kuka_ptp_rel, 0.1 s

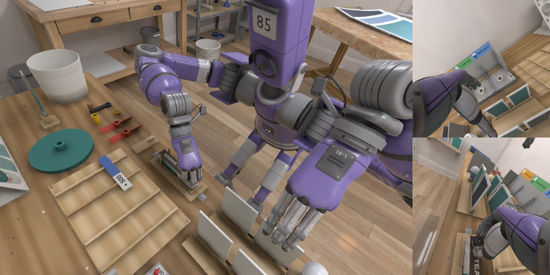R joints 142 47 -94 122 -85 54 -168, 457 -28 67, 0 0 -100, 42 91 0, 26, tips 15 25 124, 24 66 125, 7 65 125, -10 40 66. L joints 155 55 -67 100 88 -106 44, 499 249 299, 0 0 -100, -100 0 0, 96, tips 15 12 123, 21 -106 124, 4 -106 125, -13 -107 122. Torso joints 251. Base. Camera 741 256 632, -54 -46 -71, -69 72 7

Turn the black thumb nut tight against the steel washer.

R: PTP_REL {A1 1.19, A2 -0.42, A3 -0.78, A4 1.54, A5 -3.97, A6 1.04, A7 8.39}
R: GRIP(22.5)
R: SET_middle({middle_x 0.0, middle_y -1.0, middle_z 0.1})
